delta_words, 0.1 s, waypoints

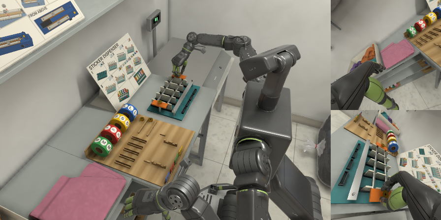R 88 926 1327, -5 100 3, -74 -2 -67, 16, tips 15 29 124, 23 57 125, 6 62 125, -11 43 56, -22 42 51. L -49 772 378, 1 100 0, 95 -1 -31, 96, tips 15 12 123, 21 -106 124, 4 -106 125, -13 -107 122, -28 -104 102. Base. Camera 1792, 0 68 73, 100 0 0

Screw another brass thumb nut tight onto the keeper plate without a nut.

R right 0 cw 19 close 15t501511497i499498499m500494498r500500500l501500500 L right 0 tipleft 1 B500499500
